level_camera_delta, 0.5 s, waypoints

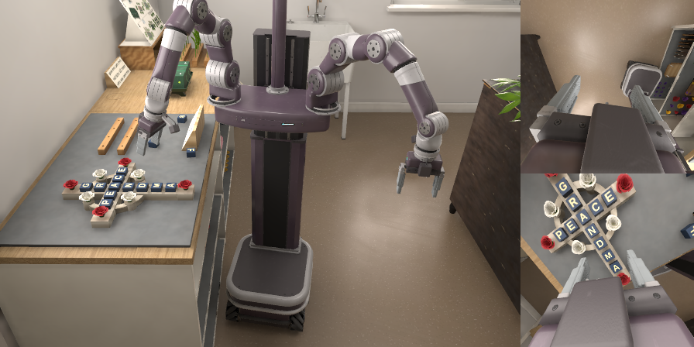R -375 721 1271, -31 94 13, 39 0 92, 70. L 483 772 1087, 0 100 0, -98 0 18, 94. Base. Camera 932, 0 55 84, 100 0 0

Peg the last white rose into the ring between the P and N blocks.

done
